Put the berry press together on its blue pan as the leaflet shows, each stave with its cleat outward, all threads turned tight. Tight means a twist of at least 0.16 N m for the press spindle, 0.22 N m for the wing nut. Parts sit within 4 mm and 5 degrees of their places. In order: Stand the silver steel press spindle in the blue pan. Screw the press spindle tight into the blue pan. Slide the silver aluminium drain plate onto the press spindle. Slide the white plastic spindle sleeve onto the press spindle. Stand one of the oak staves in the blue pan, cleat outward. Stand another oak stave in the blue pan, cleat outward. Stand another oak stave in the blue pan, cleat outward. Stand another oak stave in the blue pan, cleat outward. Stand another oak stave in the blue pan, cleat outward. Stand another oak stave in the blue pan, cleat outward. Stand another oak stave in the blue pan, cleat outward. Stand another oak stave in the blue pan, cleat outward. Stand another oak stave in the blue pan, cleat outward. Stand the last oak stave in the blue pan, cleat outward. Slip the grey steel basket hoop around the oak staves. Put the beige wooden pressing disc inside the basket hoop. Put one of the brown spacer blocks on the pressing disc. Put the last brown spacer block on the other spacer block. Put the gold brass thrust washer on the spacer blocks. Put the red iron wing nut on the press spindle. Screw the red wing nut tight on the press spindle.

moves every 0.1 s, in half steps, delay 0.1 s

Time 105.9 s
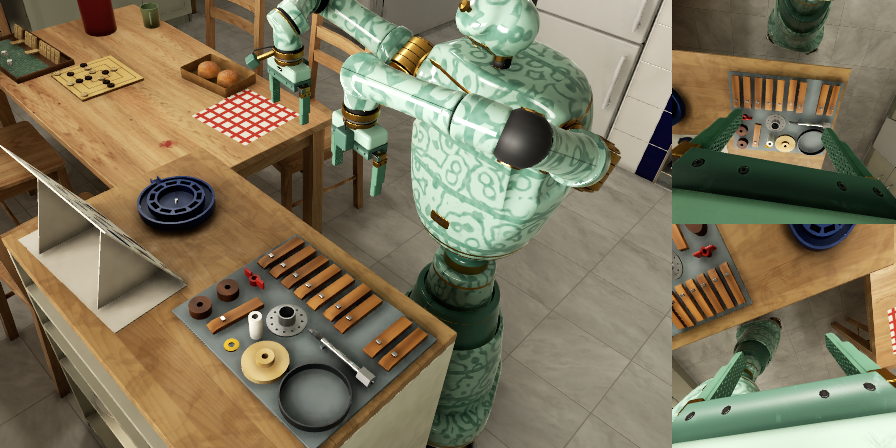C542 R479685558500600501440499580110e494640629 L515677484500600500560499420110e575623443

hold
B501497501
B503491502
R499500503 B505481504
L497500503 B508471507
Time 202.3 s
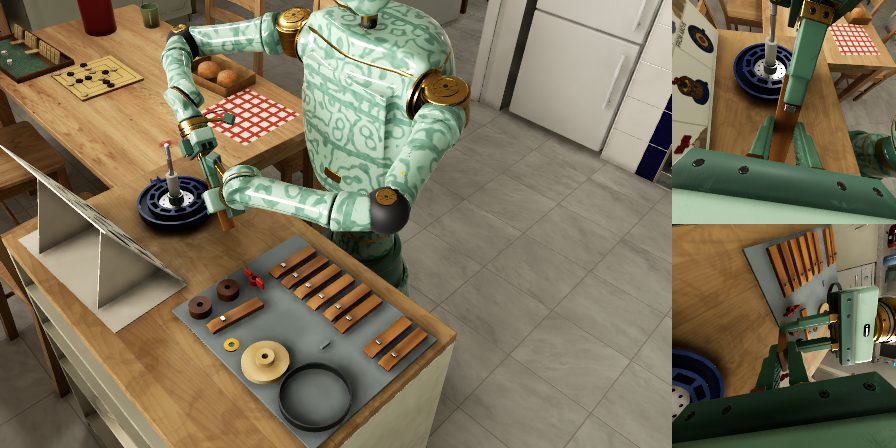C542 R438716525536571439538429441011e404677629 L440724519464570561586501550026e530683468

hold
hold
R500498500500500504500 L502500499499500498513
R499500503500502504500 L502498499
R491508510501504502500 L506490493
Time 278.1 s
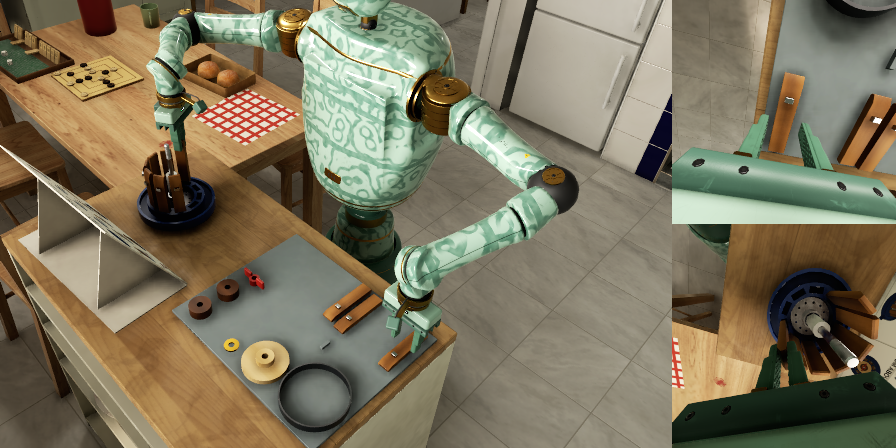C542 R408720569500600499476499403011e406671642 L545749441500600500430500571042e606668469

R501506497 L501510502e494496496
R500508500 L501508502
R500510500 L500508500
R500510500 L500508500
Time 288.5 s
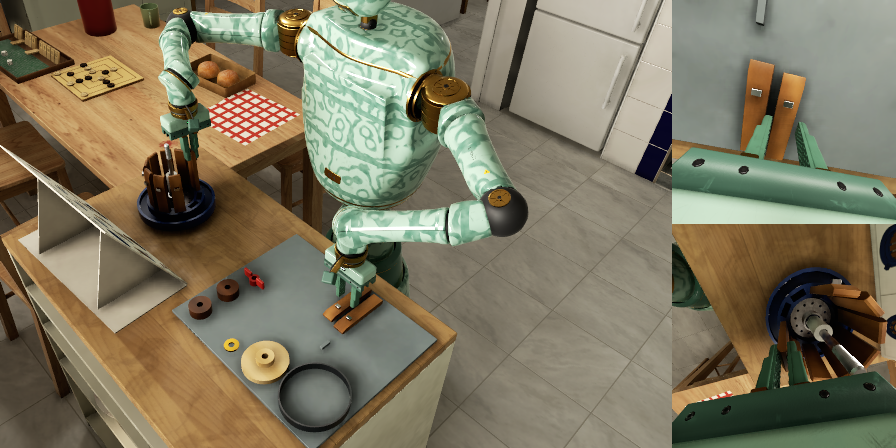C542 R416724563501600499423500436011e404668636 L515753473500600500430500572033e582674460

R500512500 L500506500
R500512500 L500506500
R500510500 L500508500
R501510502 L503508501
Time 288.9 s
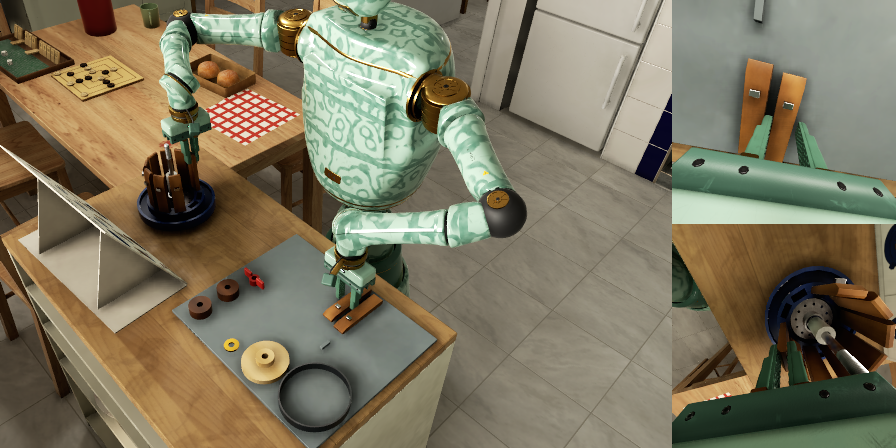C542 R416726563501600499423500436011e404669636 L515755473500600500430500572033e582675460

hold
hold
L500500500
R500500500
R500500500500500500513 L500500500500500500466
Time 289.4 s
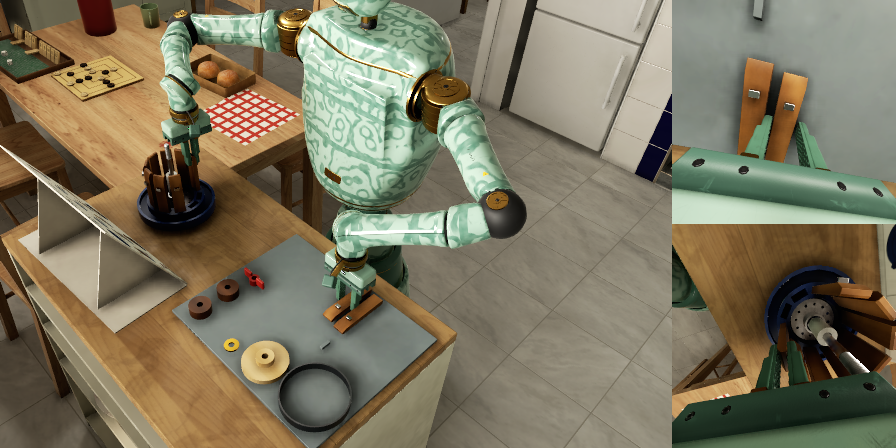C542 R416728564501600499423500436011e404670636 L515756473500600500430500572033e582675460

hold
hold
hold
L500498500
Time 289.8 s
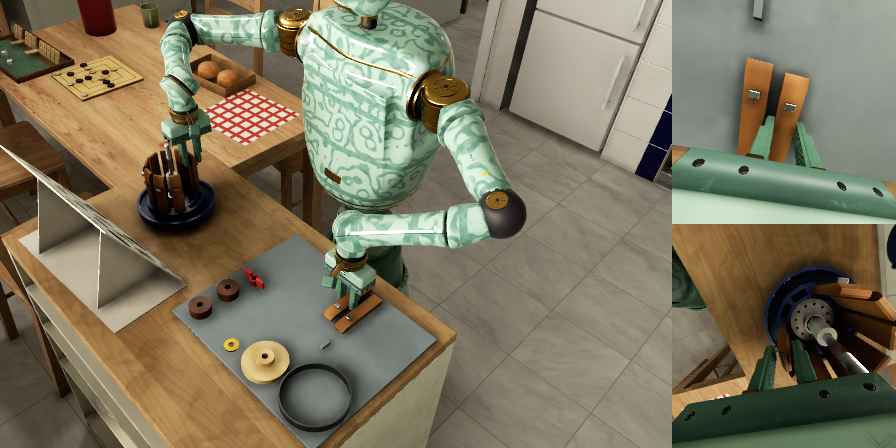C542 R416728563501600499423500436024e404670636 L515756473500600500430500571026e582675460

R503482501 L498482501501502502500
R503462501 L495464502500504504500
R504442494500504496500 L480458504496512511500
R511436484501512488500 L462464508495520518500
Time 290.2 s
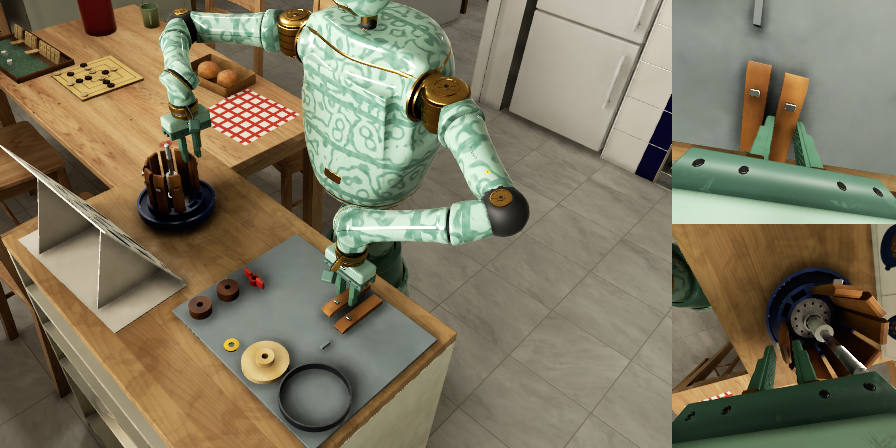C542 R416723564501600499423500436024e404668636 L514751473498600500432499573026e583674460

R523450459504520481500 L449470509493526523500
R539474430506524475503 L448472510492528526500
R550488410508526474500 L448470510492530526500
R554492404508528474500 L448470512494530527500
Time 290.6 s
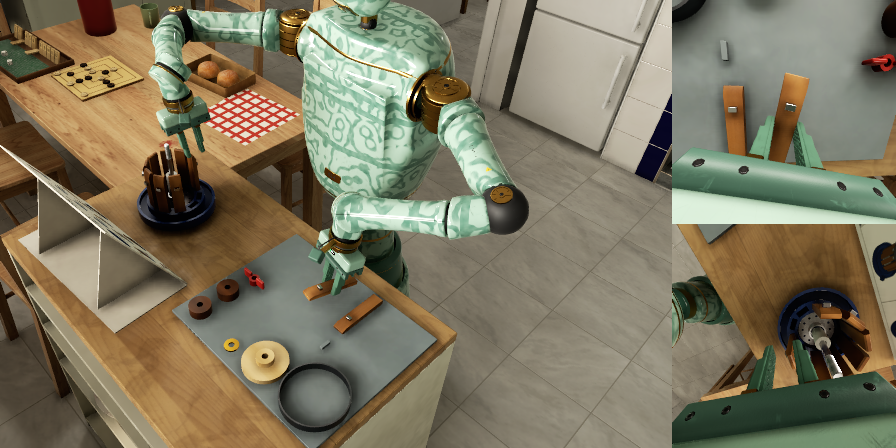C542 R422714553516599502416514448027e403663627 L504745475482598496447494585026e582673459

R555494401508530473500 L447468513492530527500
R553496402505530472500 L447468513492528527500
R553498402506528473500 L447470515492528526500
R553496402506528473500 L447470515492530526500
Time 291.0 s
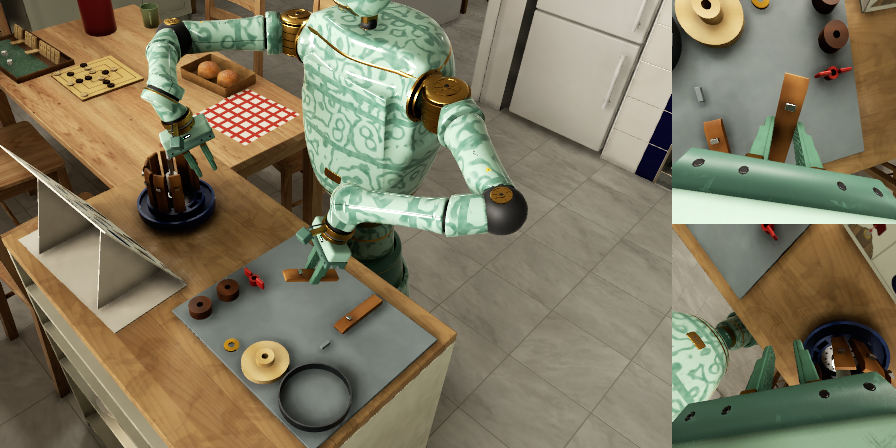C542 R433713533535594503412534468027e404663606 L493739477463593497468490594026e582673459

R554496399506530473500 L448468512492530527500e493496499
R553496398506530473503 L448468512492528527500
R551496398506530473500 L449468514494528527500
R551494398504530474500e546530422 L448468516494530525500
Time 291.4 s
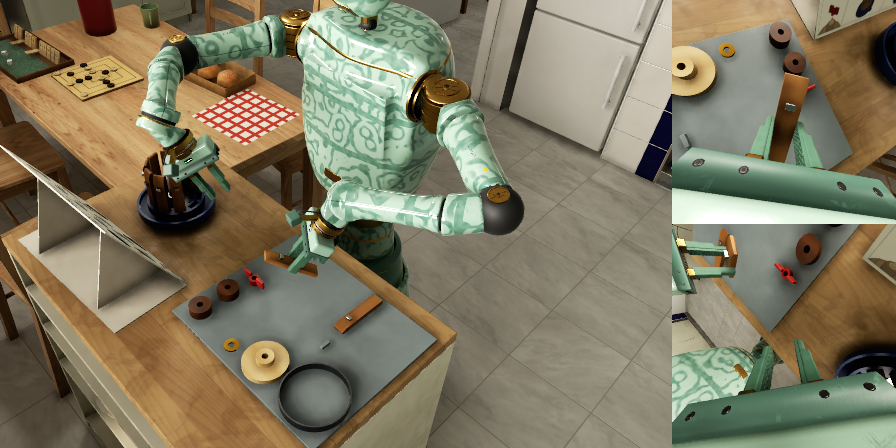C542 R445712512552585499415552488030e411665587 L482732480446584501490492599026e580673459

R552496400504530474500e554546425 L450468516492530526500
R551496403504528474500e563550426 L452466515492528526500
R539498421504524479500e560540438 L462472513495522522500
R529500443503518483500e550526454 L472480510496516515500
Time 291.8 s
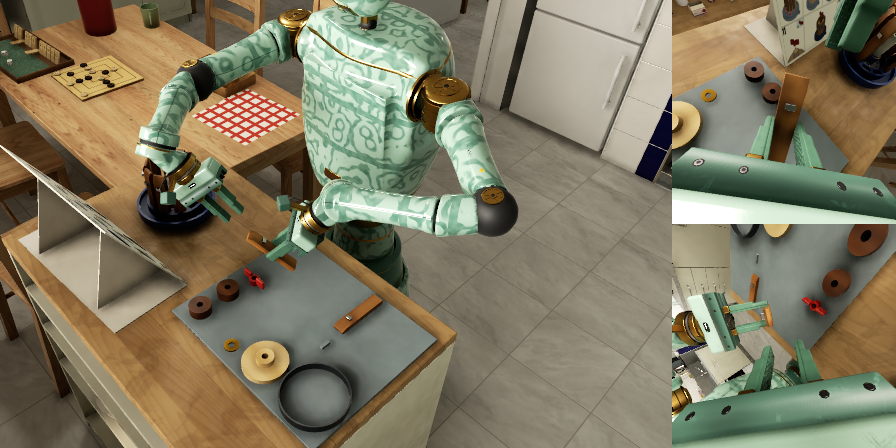C542 R455711492566574491426567507030e423672571 L472726483434574510512498599026e577673458

R517500469e529514476 L485490507498508510500
R506502489499504498500
R499500498 L500498500
hold
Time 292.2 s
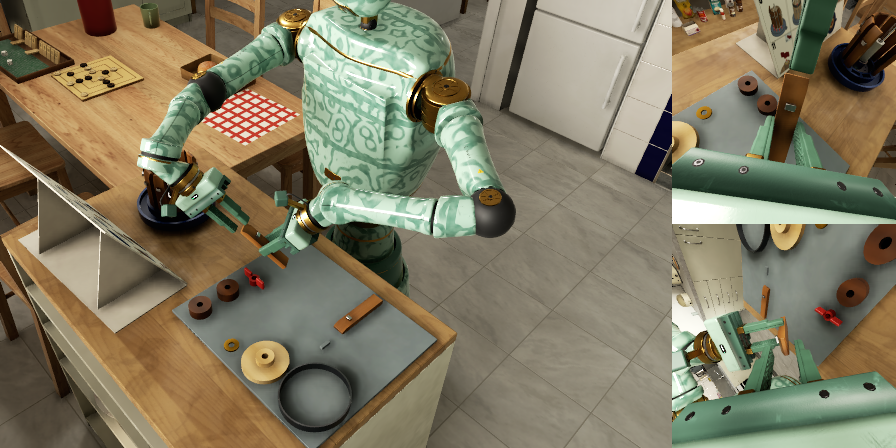C542 R458711486570571488430571512030e430676564 L469724484430570512517500599026e576674458

R498500501500500500494
R508508499
R521518497e509522496
R527524497501500502500e512528497
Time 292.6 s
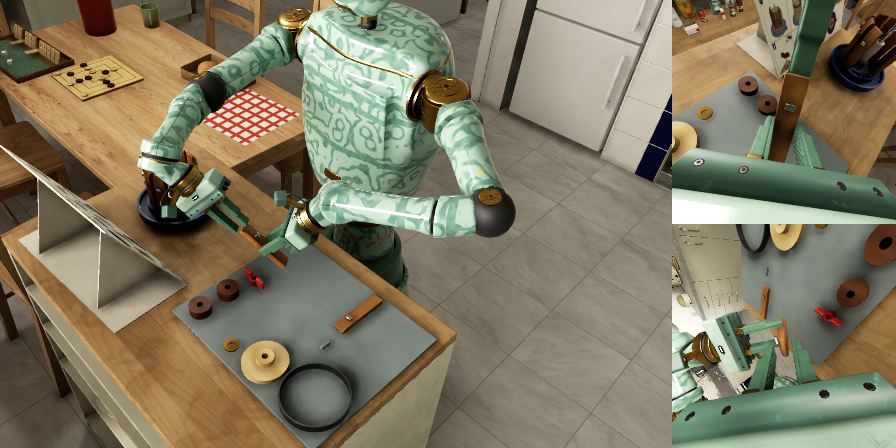C542 R459712485570570488431571512024e430676564 L469724484430570512517500599026e576674458

R526524495
R516516497
hold
R501500502
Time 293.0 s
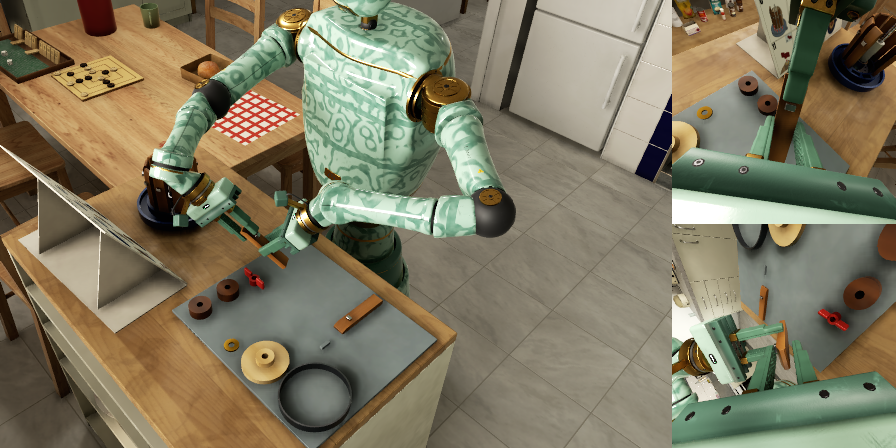C542 R463716485569571488430570512024e432680563 L469724484430570512517500599026e576674458

R501498502500500500476
hold
hold
hold
L501500502499500498513
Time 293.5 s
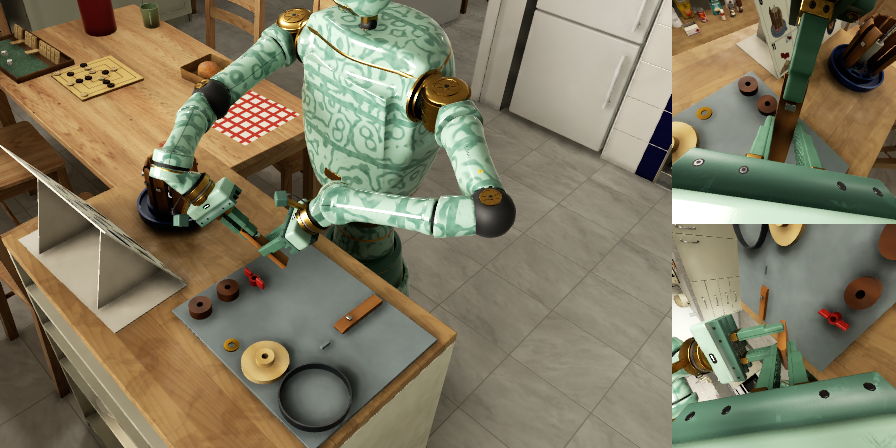C542 R463716485570571488430571512011e432680563 L469724484430570513517500599026e576674458

hold
hold
hold
L503498501
R490506507 L513488499
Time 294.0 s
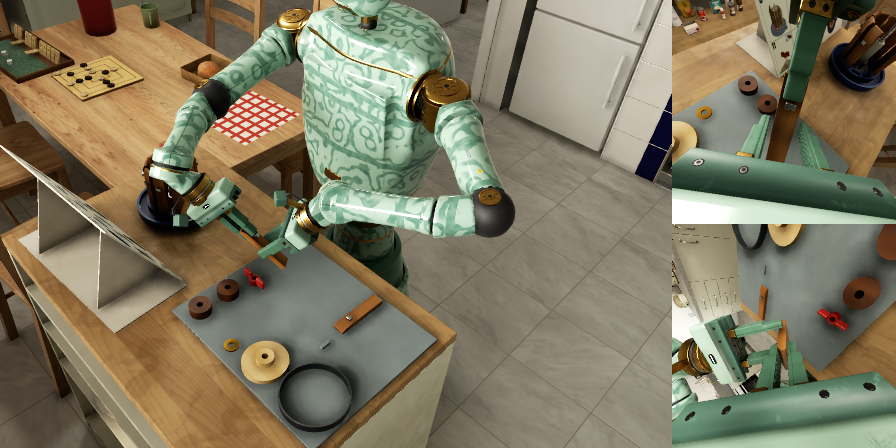C542 R463716485569571489430570512011e432680563 L469724484430571512517500599039e576674458

R478516514500500504500 L524478496
R466516541499496513500 L537484490502492495500
R460506573501492522500 L545502484504484485500
R454500593501492528500 L549518483506478480500
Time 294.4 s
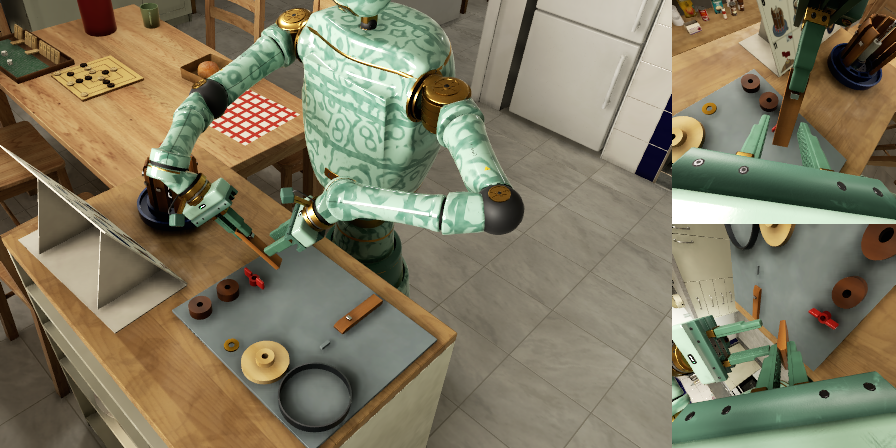C542 R459719488566574489427567512011e428682567 L473722483431571511515499599039e581672459

R453498600502490530500 L549526483507474477500
R453496600504490529500 L550530480506472475500
R452496598504490529500 L549530478506474475500
R453496600505490531500 L551530477506474475500
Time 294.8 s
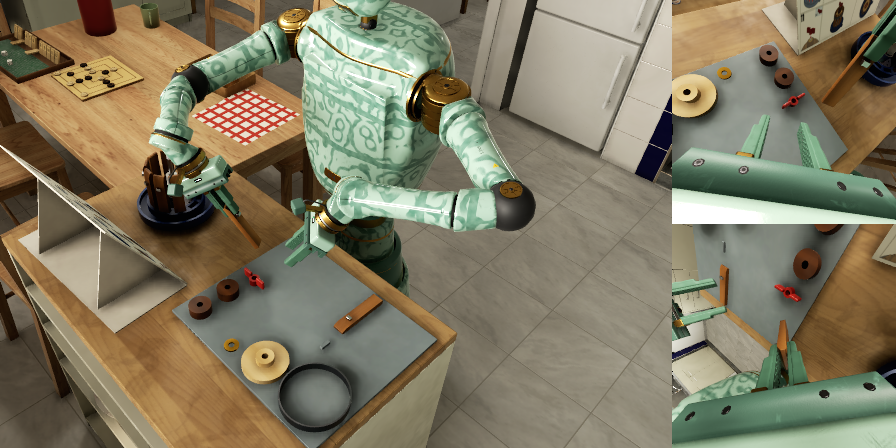C542 R449719508550586492414551507011e415680584 L483726479441581504497493600039e585671460

R453496600503490531500 L550530480507472477500
R452496598502490530500 L551530482507472477500
R450496599502490530500 L551530482506474475503
R450494599505490531500 L550528480506474475500
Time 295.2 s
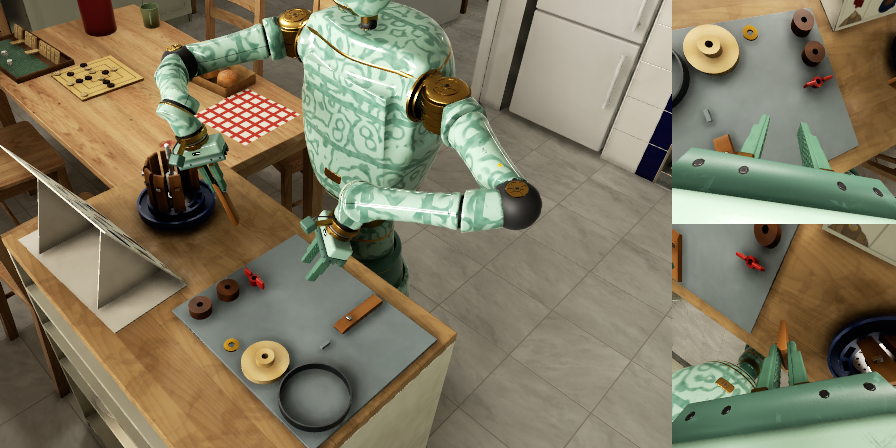C542 R439718528530595495405530502011e407676601 L494733474456590498476490597039e588671461

R449494597505490531500 L550528480506472475500e500492500
R450496594504490529500 L551530482506472475500
R451498587503492527500 L551528482506474475500
R457506561502494519500 L552528484507474477500
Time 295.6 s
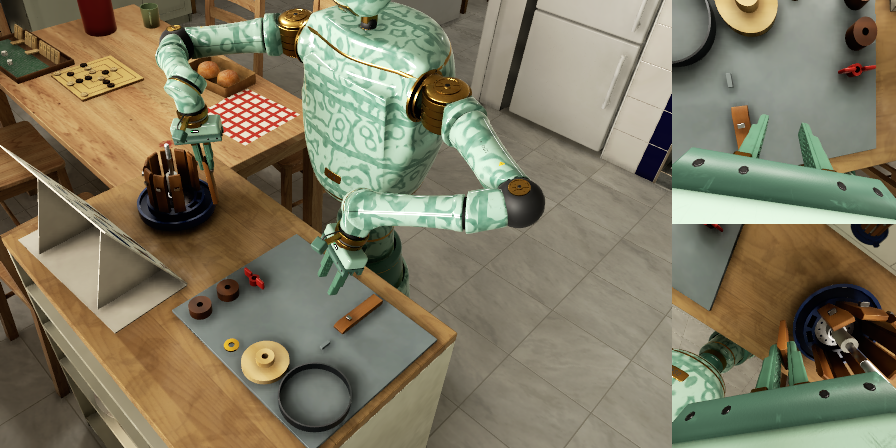C542 R428718548509600498401509495011e403671618 L505739470473596496456491589042e589670461

R461514526502498510500 L551528482507474477500
R476514506 L550528480506474475500
R491506500 L546526482507474477500
L538520487505478482500
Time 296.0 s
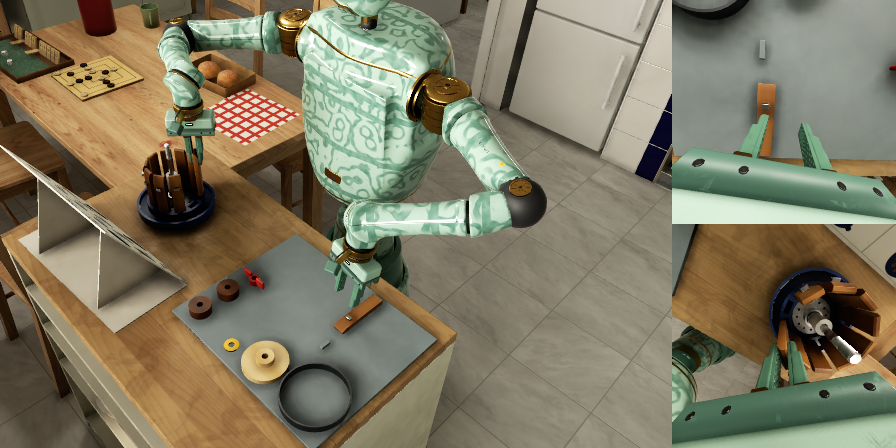C542 R421720555501600499400501493011e403671626 L515745466490599497439496579042e590670461

R501498502 L530512493503486488500
L515506495501492493500
hold
hold
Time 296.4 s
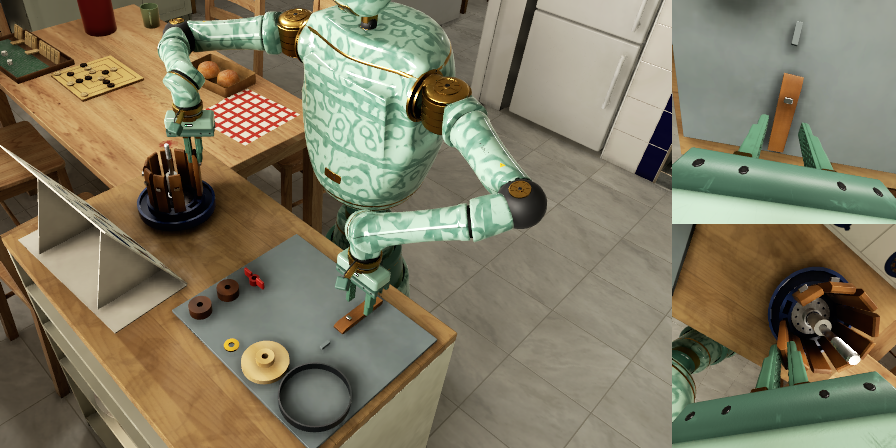C542 R421720555500600499400500493011e403671626 L521748464500600500430500571042e590671461

L501498502
hold
R500500500500498500500 L501502502500502500500
R497504499 L501508502
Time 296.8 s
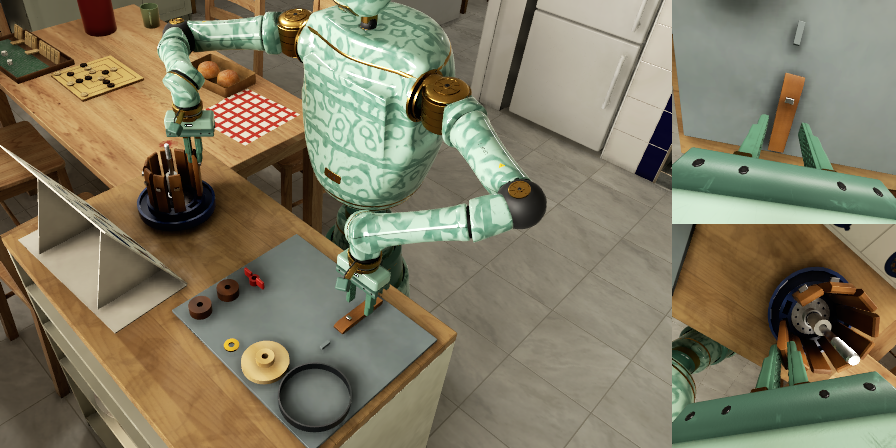C542 R421720555500600499400500493011e403671626 L522748464500600500429500571042e590671461

R496504500 L501512502
R496504502498498501500 L501512502
R498506501 L501510502
R498508501e502512499 L501508502
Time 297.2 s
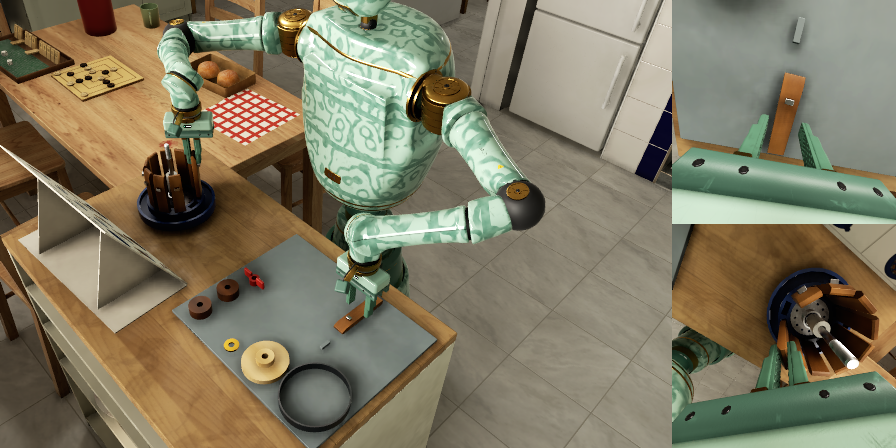C542 R420721555500600499400500492011e403672626 L522750464500600500430500571042e590671461

R500510500e502514499 L500508500500502500500
R500510500 L500508500
R501512502 L501508502
R501510502 L501508502
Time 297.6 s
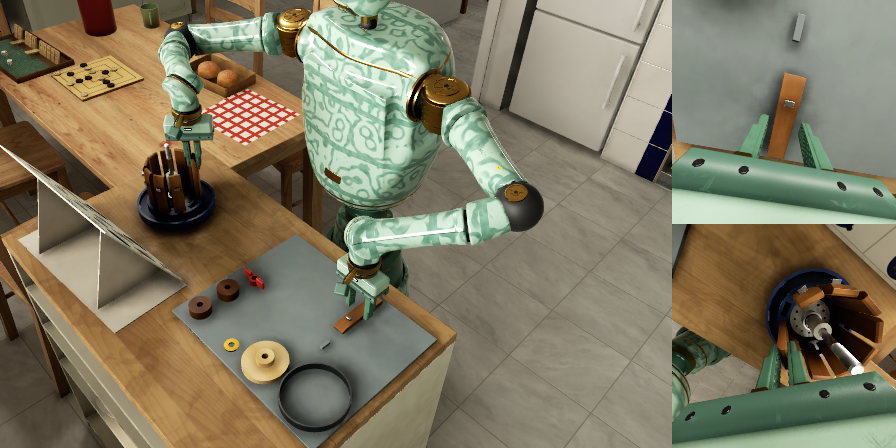C542 R420723555500600499400500491011e404674627 L521752464500600500431500572042e589672461

R501512502 L500508500
R500512500 L500506500
R500512500 L500506500
R502510499 L503506501
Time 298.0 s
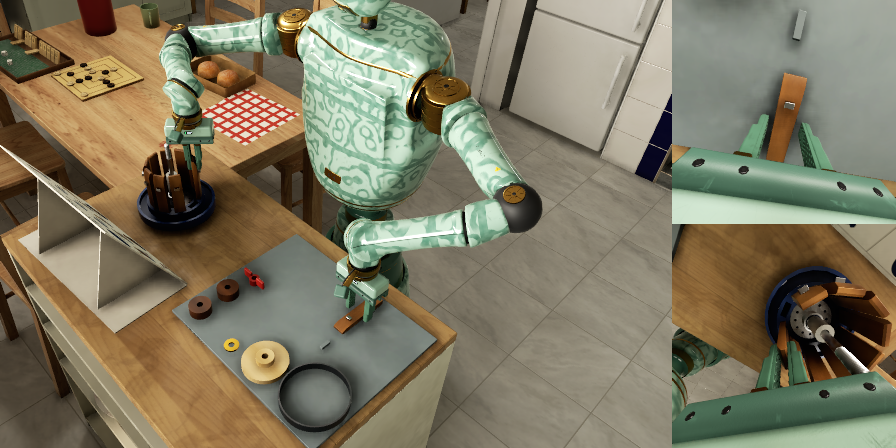C542 R420726555500600499400500491011e404676627 L521754465500600500431500572042e589673461

R500510500 L503508501
R500506500
hold
hold
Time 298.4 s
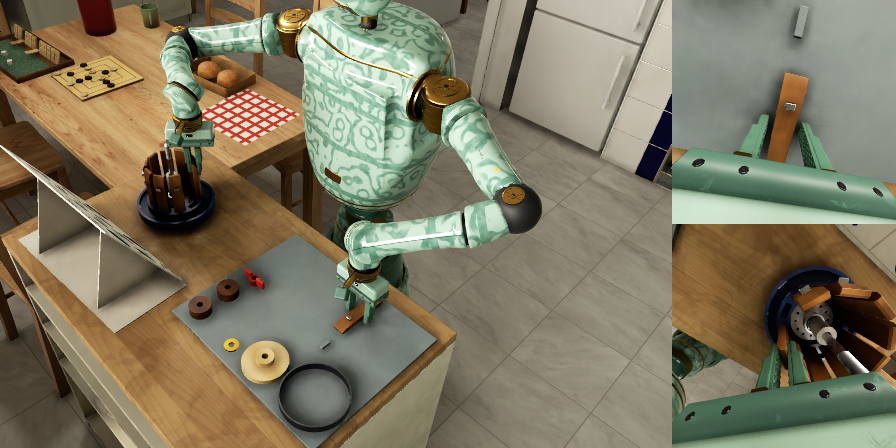C542 R420727555500600499400500491011e404676627 L522755465500600500431500572042e589673461

R500500500
hold
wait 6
R500500500500500500513 L500500500500500500460
L500500500500500500460
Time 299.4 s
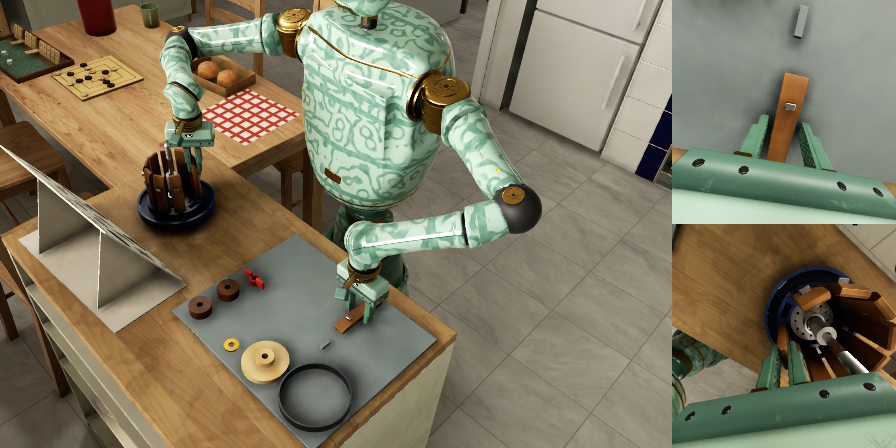C542 R420727555500600499400500491011e404676627 L522755465500600500431500572040e589673461

L500500500500500500473
hold
R501496502 L500496500
R501484502 L496480502
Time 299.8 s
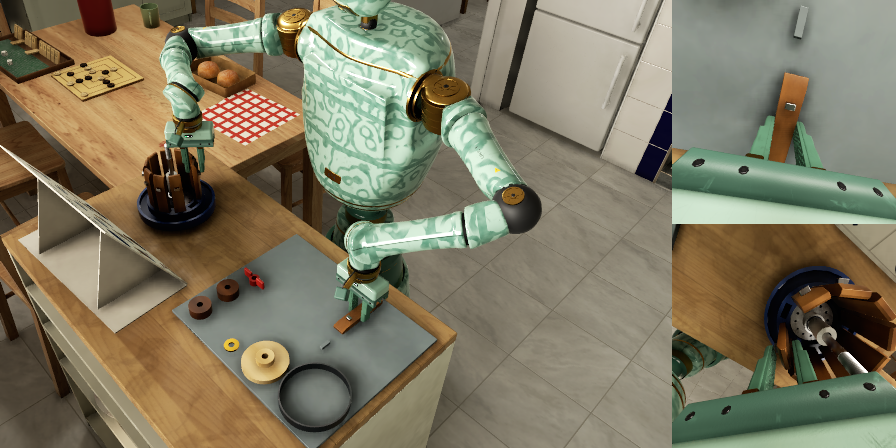C542 R420727555500600499400500491024e404676626 L522755465500600500431500572026e589673461

R501468502499500498500 L491462504497504503500
R502448499498500496500 L472458510497514512500
R508440492499502492500 L455466516496522519500
R523450463499506483500 L443470519493528523500
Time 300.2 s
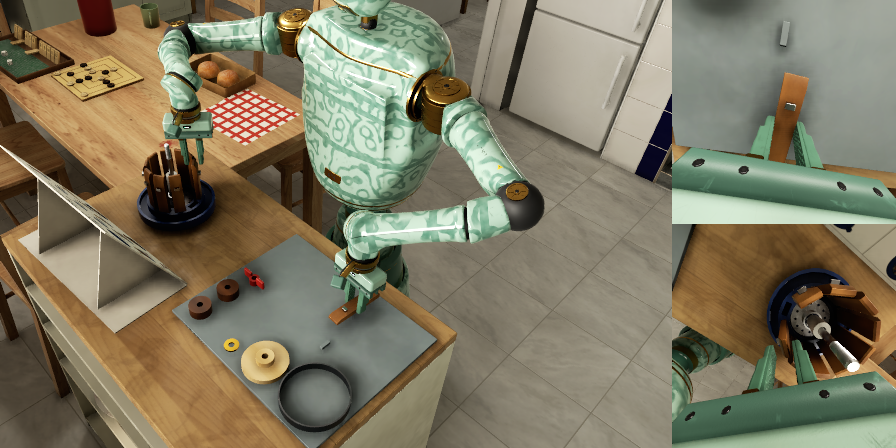C542 R420719555502600498400502492024e403673627 L518749466495600499435498576026e589672461

R540470432499508474503 L441472520492528526500
R549484413500508470500 L438470519492528527500
R552490409500508470500 L439470521492530527500
R552494409499508472500 L440470522492530526500
